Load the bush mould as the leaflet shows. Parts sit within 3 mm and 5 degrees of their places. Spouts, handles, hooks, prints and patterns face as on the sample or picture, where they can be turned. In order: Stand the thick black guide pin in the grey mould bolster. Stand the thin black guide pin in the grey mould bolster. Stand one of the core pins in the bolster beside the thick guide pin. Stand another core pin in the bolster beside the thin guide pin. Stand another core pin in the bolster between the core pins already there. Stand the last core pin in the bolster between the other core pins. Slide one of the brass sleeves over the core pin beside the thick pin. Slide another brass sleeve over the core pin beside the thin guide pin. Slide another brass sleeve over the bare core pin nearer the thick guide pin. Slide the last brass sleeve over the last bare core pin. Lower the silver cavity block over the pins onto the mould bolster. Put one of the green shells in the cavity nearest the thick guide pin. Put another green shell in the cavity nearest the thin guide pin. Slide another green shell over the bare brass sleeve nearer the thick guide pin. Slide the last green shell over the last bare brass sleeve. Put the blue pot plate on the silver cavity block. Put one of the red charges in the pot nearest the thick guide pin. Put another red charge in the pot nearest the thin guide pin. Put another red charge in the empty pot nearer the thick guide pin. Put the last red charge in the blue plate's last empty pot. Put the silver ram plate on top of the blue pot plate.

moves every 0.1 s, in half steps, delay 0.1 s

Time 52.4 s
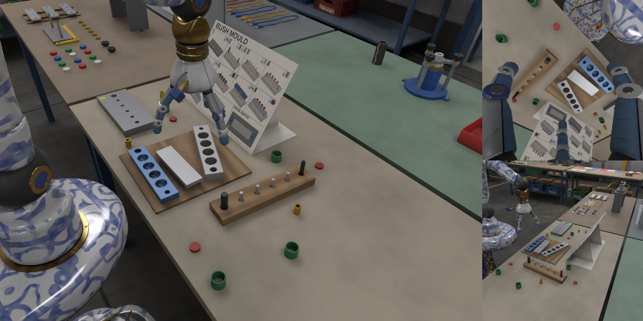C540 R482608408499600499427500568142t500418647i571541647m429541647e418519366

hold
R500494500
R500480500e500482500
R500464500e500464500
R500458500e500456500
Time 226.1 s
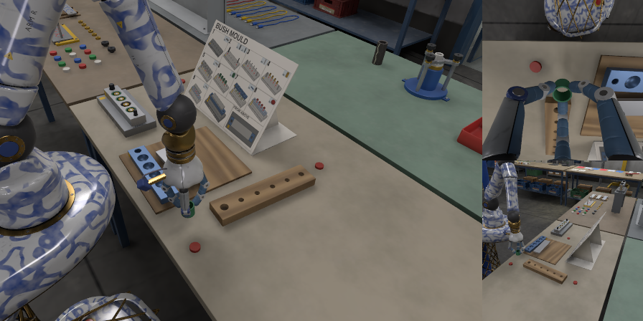C540 R473656396500600499488501599027t500479646i517510646m480512646e437520402

R450490596t500510496i488493494m512493495e445496536
R450490596m512492494e446498534
R450492596e447502532
R450492596i488492494e446504529
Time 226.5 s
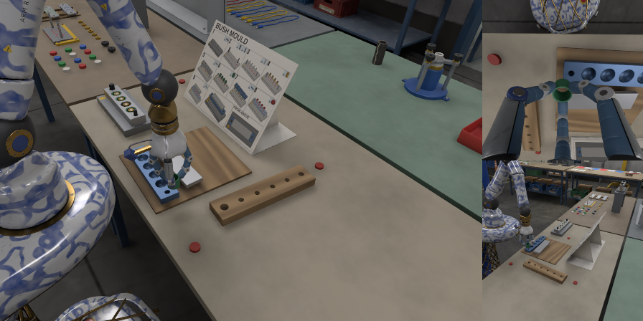C540 R464654415500600499488501599026t500479646i517510646m480512646e424519411

R450490594e449506529
R450490594504500502500e450508529
R450490594t500509496i490494495m510494495e451512528
R448492595t500510496i489493495m512493495e454514527
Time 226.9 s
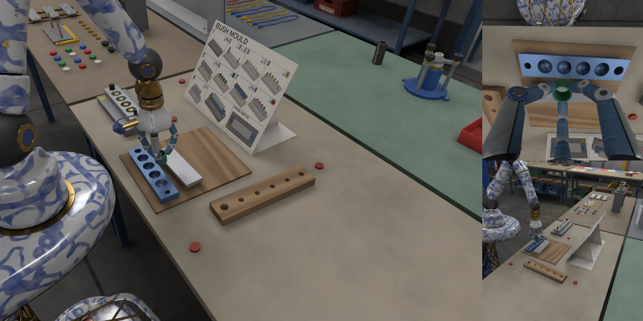C540 R451652438500600499489501599026t500479646i517510646m480511646e412521418

R448492595t500511495i488492494m512493494
R450490594
R450490594m512492494
R450492594
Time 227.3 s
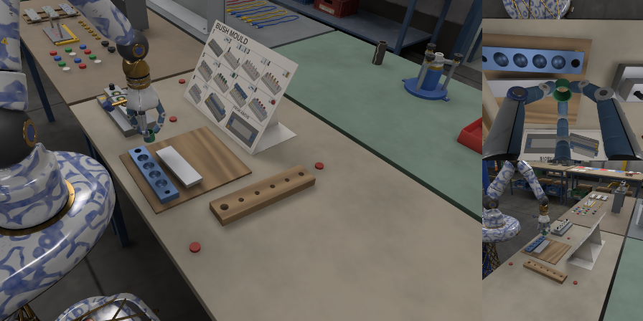C540 R441650457500600499489501599026t500479646i517510646m480512646e402524425

R451492592t500509496i489493495m510493495e464530529
R450490594t500508497i491494496m509494496e465534532
R450492594t500507497i492495496m508495496e471536533
R451494592t500508497i491494496m508494496e475540533
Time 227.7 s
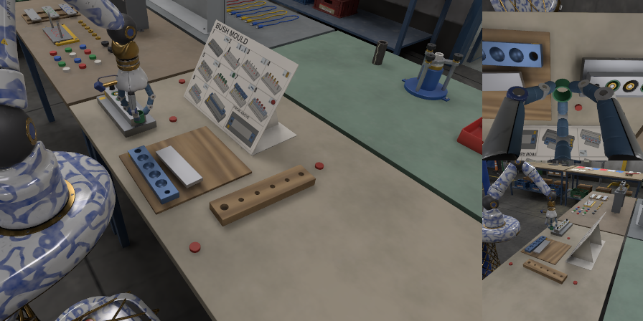C540 R429648481501600499489501599026t500479646i517510646m480512646e393531431

R451498592t500509496i490493495m510493495e479546534
R451502592502500501500t500510496i488493494m511492495e484550539
R457508581i488492494m512492495e489550537
R463512567t500511495m512492494e493548532
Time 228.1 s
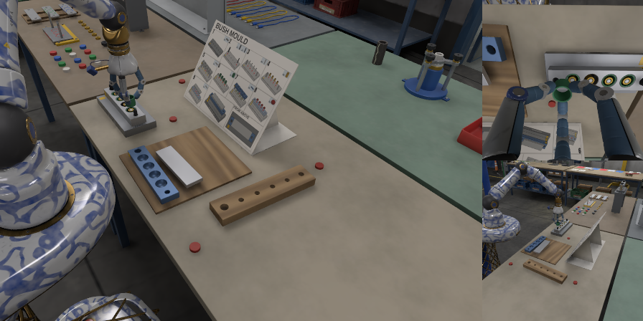C540 R418648501501600499489501599026t500479646i517510646m480511646e388542440

R478516545e499536521
R491518524e502524514
R497512510t500509496i490494495m510494495e501512507
Rt500507497i492495496m508495496
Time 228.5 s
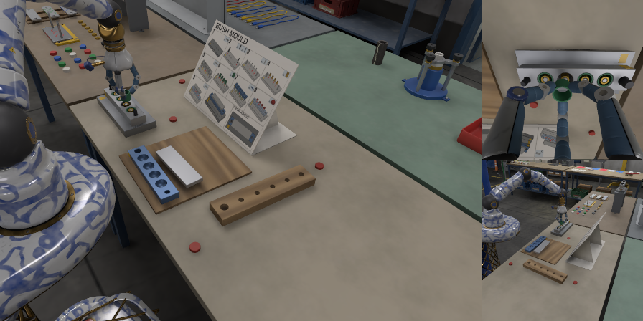C540 R413651512501600499489501599026t500479646i517510646m480511646e387551445

R500498500
hold
R500500500
R497508501
R494516499
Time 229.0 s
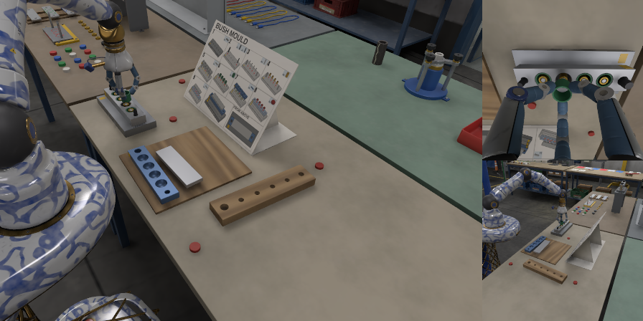C540 R412652513500600500489500599027t500479646i517510646m480512646e387551445

R494520499
R497522501
R500520500
R500516500
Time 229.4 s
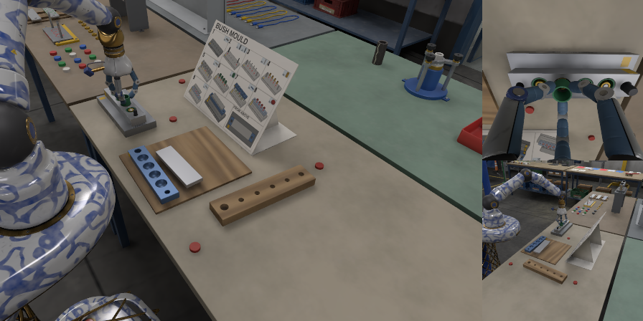C540 R411656513501600500489500599027t500479646i517510646m480512646e387553446

R500510500
hold
hold
hold
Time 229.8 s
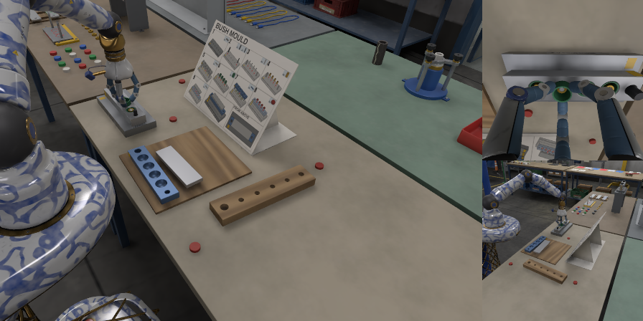C540 R411659513500600500489500599027t500479646i517510646m480512646e387554447

R500498500t500504498i496497498m504497498
R500496500t500499500i499500500m501500500
Ri501500500m499500500
R501494498t500499500i501501500m499501500
R501484498t500498500i502501500m498501500
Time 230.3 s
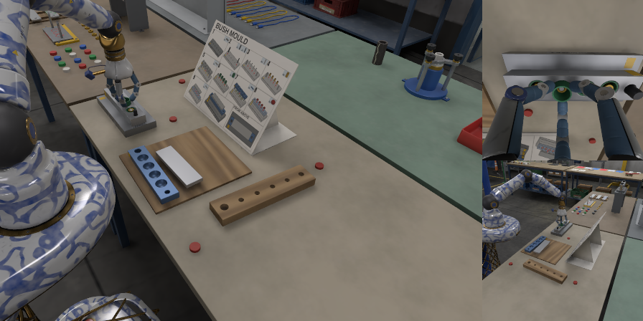C540 R411658513500600500489500599030t500477646i519511647m479512646e387554447

R502474496t500497500i502501500m498501500
R508468484500506500500t500491500i509505500m492504500
R517470468500512500500t500487500i513508500m488507500
R529480449499520502500t500483500i516509500m484509500
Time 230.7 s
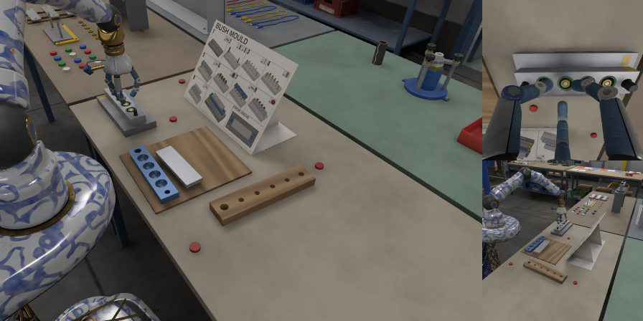C540 R413653510500600500492500600042t500471646i524514647m474515646e387550445

R538492434499530502500t500482500i517510500m483510500e499462475
R544498428500534500500t500482500i517510500m483510500
R541500424498534499500t500482500i517510500m484510500
R544500423497534501500t500486500i513508500m487508500
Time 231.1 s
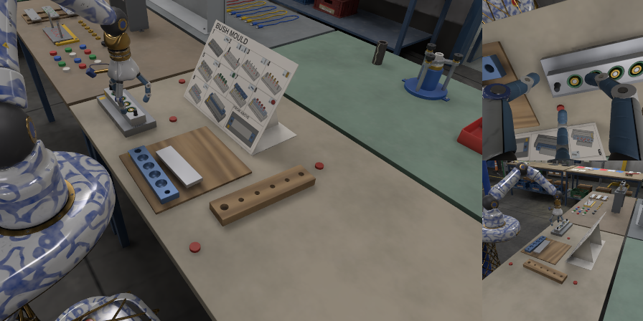C540 R421651496500600501514499599088t500448647i544525647m454526646e387541439

R544502423499534502500m494504500
R544502423498536499500m498501500
R543502425498534499500e507480481
R543506425498534499500e511484486
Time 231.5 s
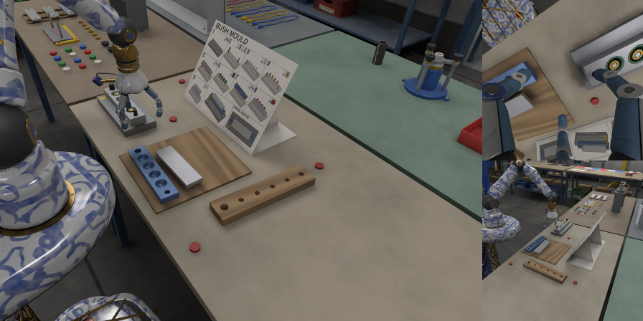C540 R429651481500600501537500593109t500438647i554531647m445532647e391534434

R543510425498534499500e519484489
R544512423500534500500e522486491
R541512424499534502500
R543512425497536501500
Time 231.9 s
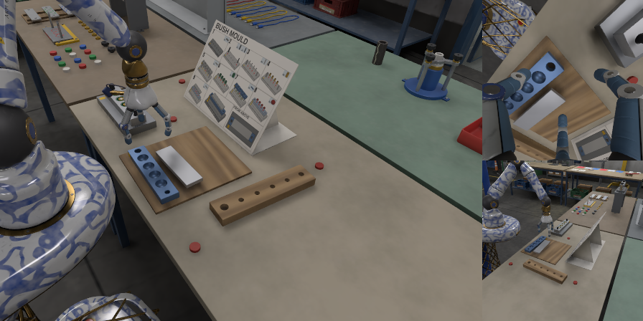C540 R440654462499600501563500578109t500437647i554532647m445532647e395530430

R543512425498534499500
R538512430500530500500
R534514439500526500500
R524516458498516499500
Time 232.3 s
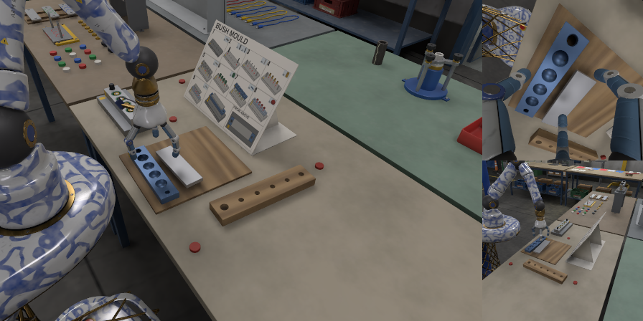C540 R448656446499600501580500560110t500437647i554532647m445532647e403528428

R513516477498508499500
R504510491
hold
R500500500
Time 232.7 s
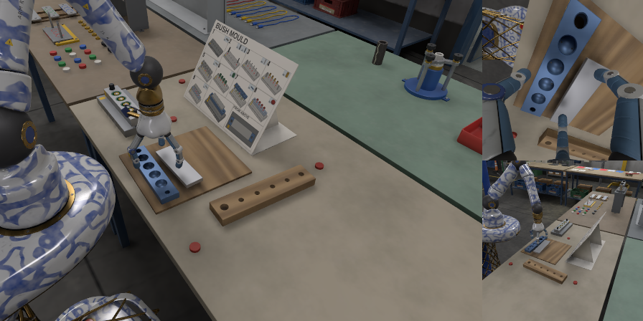C540 R451659441499600500584500555110t500437647i554532647m445532647e408528429

hold
R500500500500496500500t500503500i499499500m502499500
R500500500500478500500t500505500i498498500m503498500
R500500500500454500500t500509500i493495500m508495501e507496495
R500500500500432500500t500499500i500500499m501499500
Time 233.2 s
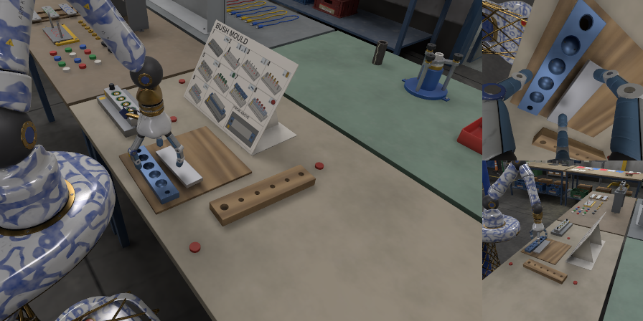C540 R451659441499600500579500561106t500440647i553531647m447531647e408528429

R500500500501414498500t500503500i495497500m506497500
R502498501501402498500t500496500i502502500m498502500
R500498500498396499500i502501500
R499500502498396499500e526492484
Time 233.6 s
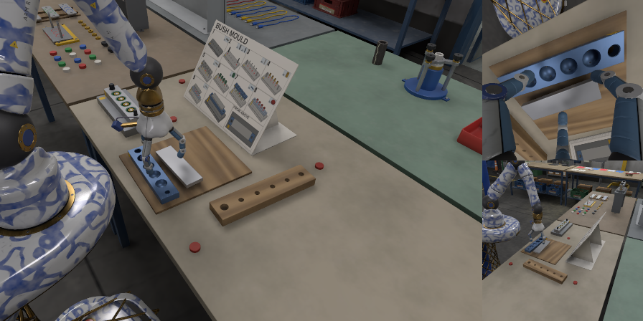C540 R451659441500600500518500598099t500442647i550529647m451529647e413526425

R500500500500394500500
R500498500500394500500
R501500498501394498500e524494483
R500500500501394498500
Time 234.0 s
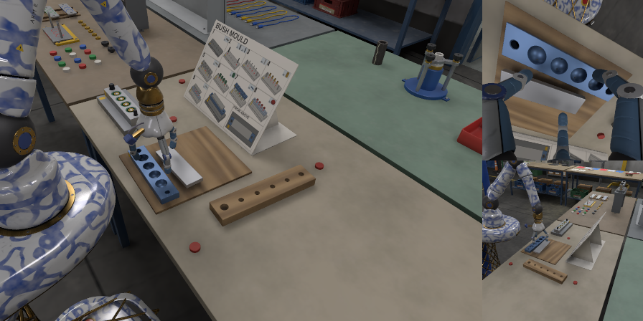C540 R451659441500600500440500580104t500440647i552530647m449530647e420524421

R500498500500396500500
R500498500500402500500
R500500500501408498500
R500500500501420498500
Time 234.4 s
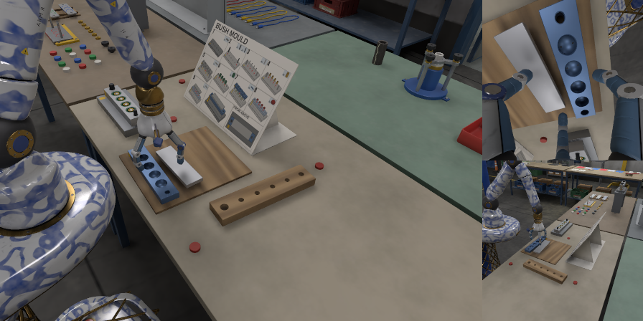C540 R451659441499600500401499515104t500440647i552530647m449530647e426523417

R499500497500434500500e512498494
R492500494500454500500
R482500487500470500500
R476498482498472499500
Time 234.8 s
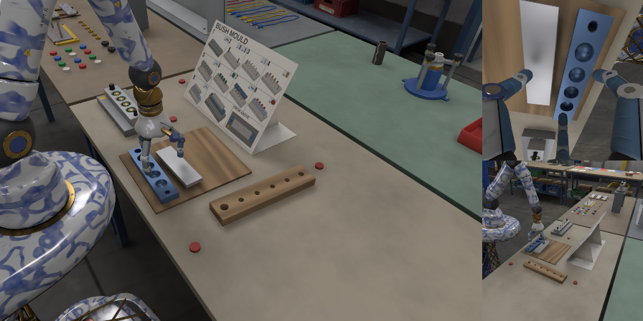C540 R450659441499600500404499472104t500440647i552530647m449530647e428522415

R475498479498470499500
R473500478500470500500e502492483
R473500478500472500500e504492482
R476498482500482500500e500494487
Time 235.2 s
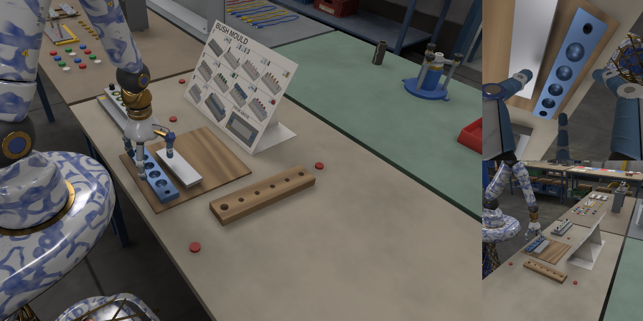C540 R444659436500600500413500451104t500440647i552530647m449530647e427520412

R480500486e497494492
R488500492e497498496
Re499500497
hold
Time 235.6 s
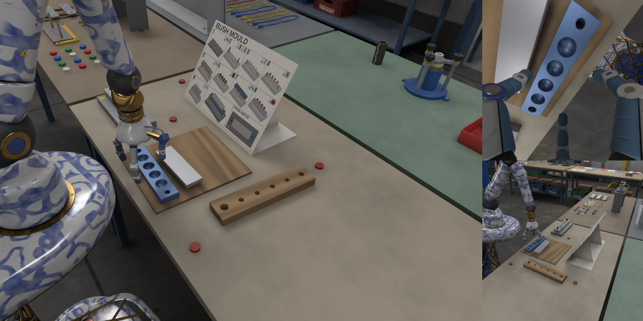C540 R440659433500600500417500444104t500440647i552530647m449530647e427519410

hold
R499512502
R497526505
R499530506
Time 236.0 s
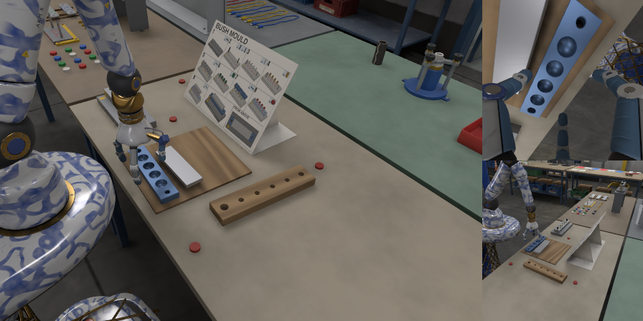C540 R440661433500600500417500444104t500440647i552530647m449530647e428520411

R499526502
R501522498501500498500
R501522498
R500522500
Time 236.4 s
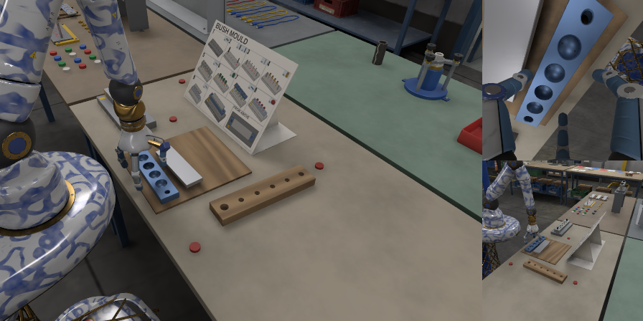C540 R440667434500600500417500444104t500440647i552530647m449530647e430524416

R500518500
R500510500
hold
hold
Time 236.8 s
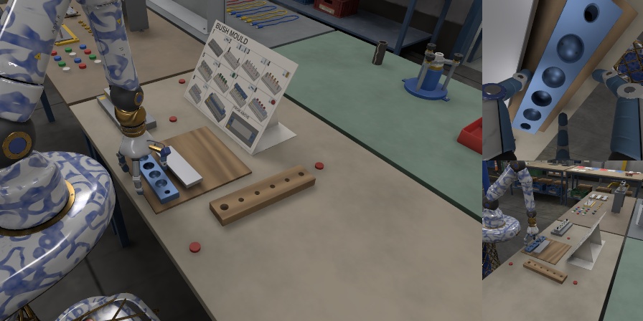C540 R440670434500600500417500444104t500440647i552530647m449530647e432527420

hold
Rt500507500i496498500m503498500
hold
Rt500502500i496498500
Rt500498500i496498500m503498500
Ri496498500m503498500
Ri496498500m503498500
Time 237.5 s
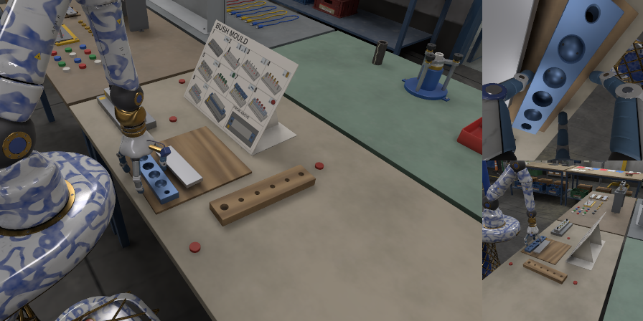C540 R440670434500600500417500444096t500442647i547527647m452528647e432527420

Ri496498500m503498500
Ri496497500m503498500
Ri496497500m504498500
Ri496497500m504498500
Ri496498500m504497500
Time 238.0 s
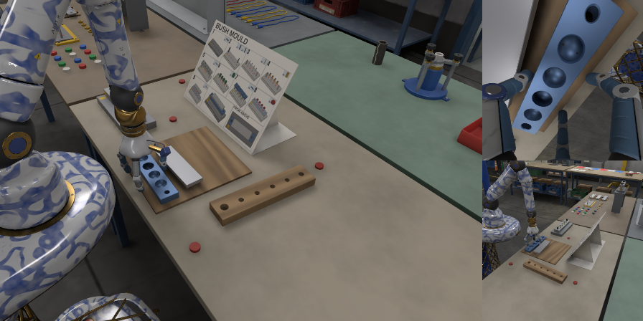C540 R440670434500600500417500444089t500441647i542524647m456526647e432527420

Ri495498500m504497500
Ri495498500m504497500
Ri496498500m504497500
Ri496497500m505497500
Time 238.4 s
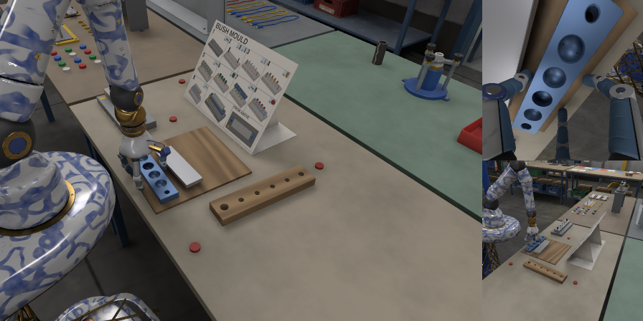C540 R440670434500600500417500444083t500441647i538522647m460523647e432527420

Ri496497500m505497500
Ri496497500m505497500
Ri495498500m505497500
Ri495498500m505497500
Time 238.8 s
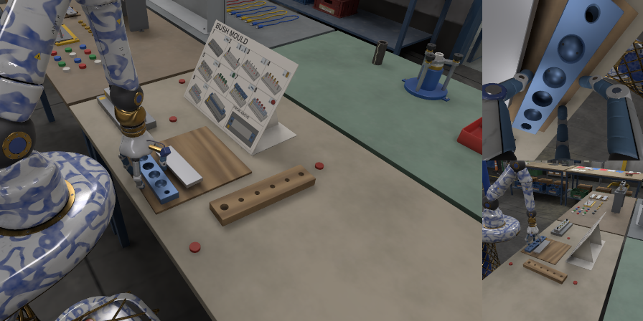C540 R440670434500600500417500444074t500441647i532518647m466519647e432527420

Ri495498500m505497500
Ri496497500m505497500
Ri496497500m506497500
Ri496497500m506497500
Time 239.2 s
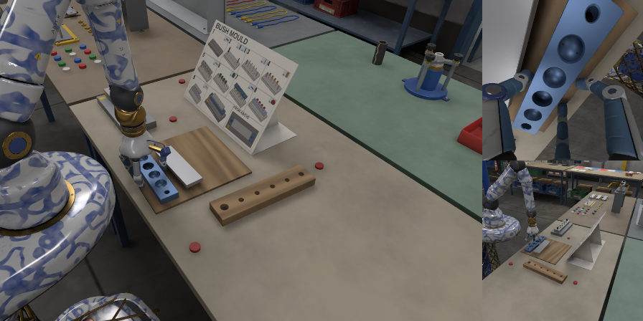C540 R440670434500600500417500444065t500441647i527516647m472516647e432527420

Ri495497500m506497500
Ri495497500m506497500
Ri495497500m506497500
Ri495497500m506497500
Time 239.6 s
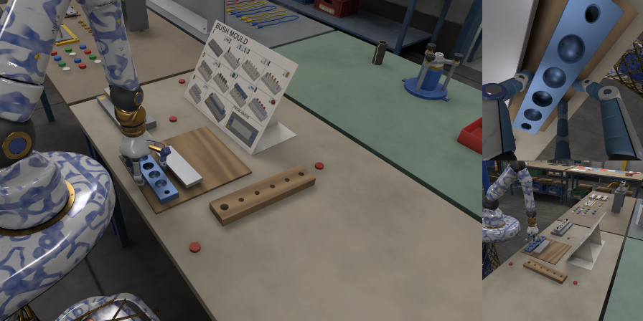C540 R440670434500600500417500444056t500441647i522512647m479512647e432527420

Ri495497500m506497500
Ri495497500m506496499
Ri495497500m506496499
Ri495497500m505496500
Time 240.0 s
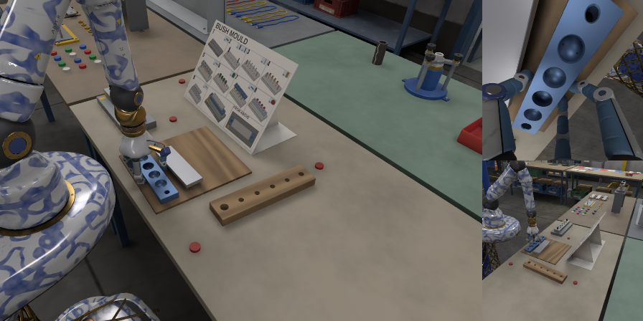C540 R440670434500600500417500444047t500441647i516509647m486509647e432527420

Ri499499500m505497500
Ri500500499m506496499
Rm507495499
Rm507495499
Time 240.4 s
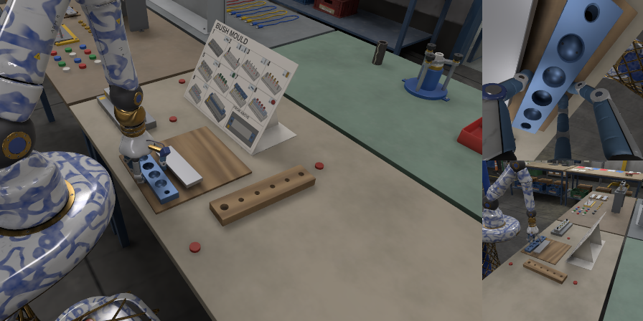C540 R440670434500600500417500444042t500441647i513508647m489507648e431527420

Rt500510500i491494496m510493494
Rt500527497i474485483m526483478
Rt500542490i463479466m536476460
Rt500545487i465477463m536475456
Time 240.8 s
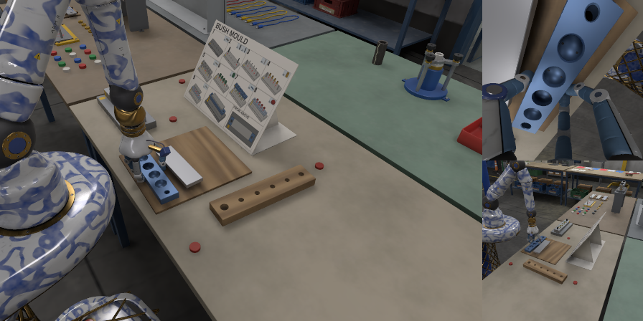C540 R440670434500600500417500444033t500444647i508507645m496506646e432527420

Rt500545487i465477462m536475457
Ri465477463
hold
R498494499
R498488499
R498476499
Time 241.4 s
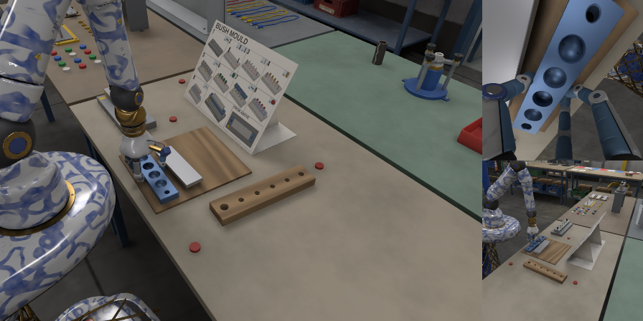C540 R440670434500600500417500444032t500446646i506507644m497507646e432527420

R500462500
R502452501
R501436503
R497438510
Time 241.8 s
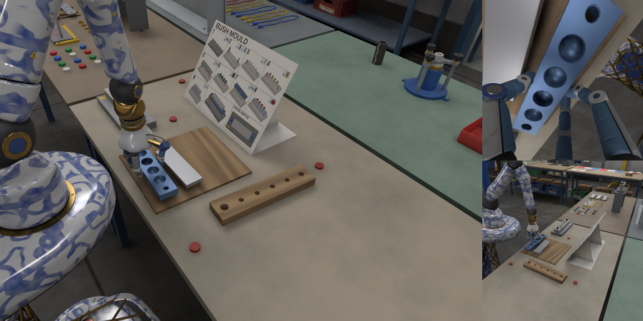C540 R440664434500600499417499444032t500446646i506507644m497507646e430523415

R494452522
R492464536
R489466550
R487466558
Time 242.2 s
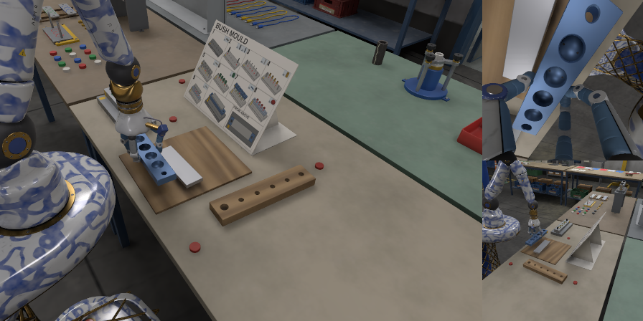C540 R439655439500600499417499444032t500446646i506507644m497507646e424518409

R485468568
R481468575503498499500
R480466583e478512527
R480470588e483518536
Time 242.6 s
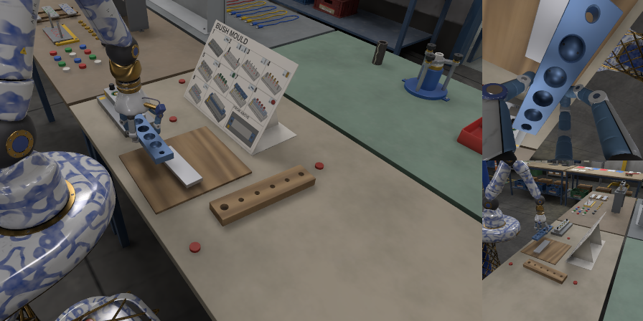C540 R436650451500600499417499444032t500446646i506507644m497507646e421519412

R479478594e488526543
R479486599503498499500e489532550
R476488600
R476488600
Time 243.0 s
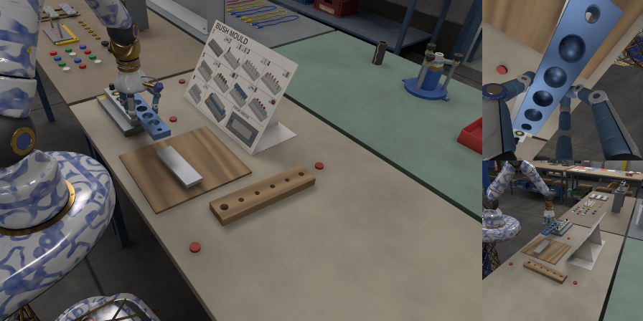C540 R431647475499600498418498443032t500446646i506507644m497507646e419524422

R477488598
R478488596504498497500
R481488591
R483488581
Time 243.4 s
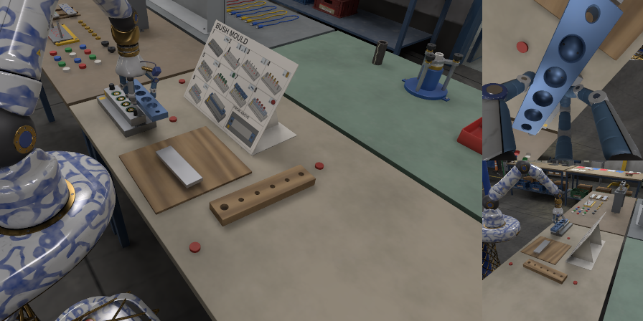C540 R426647497499600498418498443032t500446646i506507644m497507646e417534434

R485488573
R485486564
R487486556
R489490546
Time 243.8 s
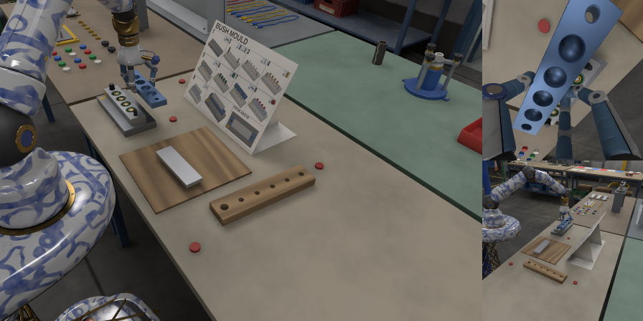C540 R423647512499600498418498442032t500446646i506507644m497507646e415545443

R493496537
R496498527
R498500514503498499500
R499498506
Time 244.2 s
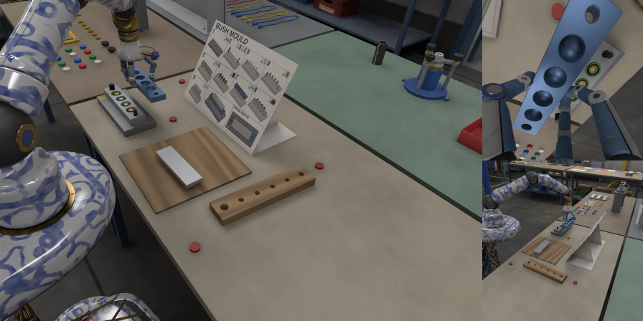C540 R421647522499600498418498442032t500446646i506507644m497507646e414554448

R499492502504500497500
hold
hold
hold
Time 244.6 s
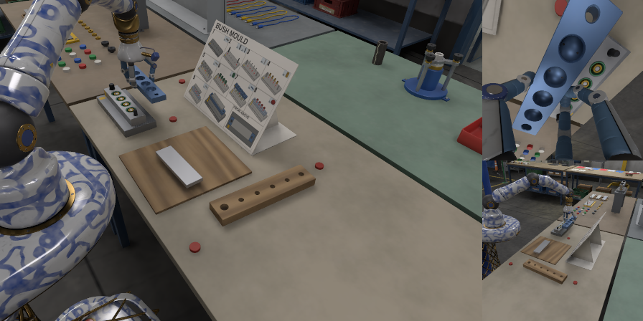C540 R420649523499600499419499442032t500446646i506507644m497507646e414555448

hold
R501488498502500496500
hold
R501488498
hold
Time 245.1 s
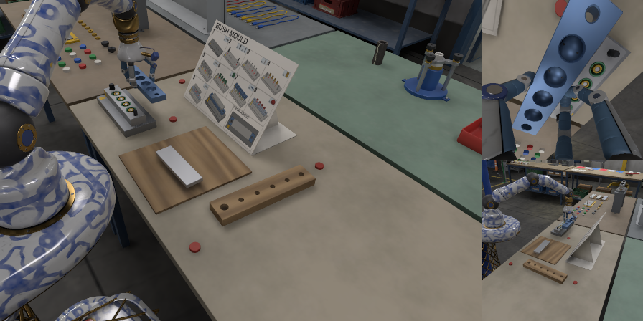C540 R420649523500600499419499442032t500446646i506507644m497507646e414555448

hold
R490488493
R478490485504500497500
R464490478502500496500
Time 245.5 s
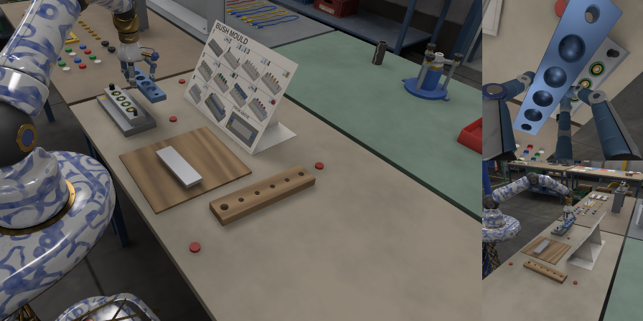C540 R420649523500600499419499442032t500446646i506507644m497507646e414554448

R455490474t500543488
R449492473502498496500
R449494471e463474489
R458496476500500496500
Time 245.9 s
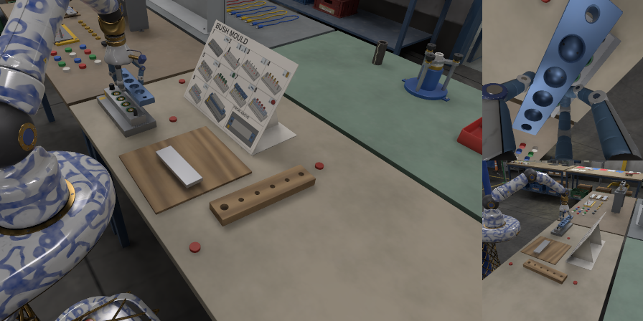C540 R410649518501600500419501441032t500446646i506507644m497507646e409548445

R469500481
R486506489502500496500
R495510496
R501514498
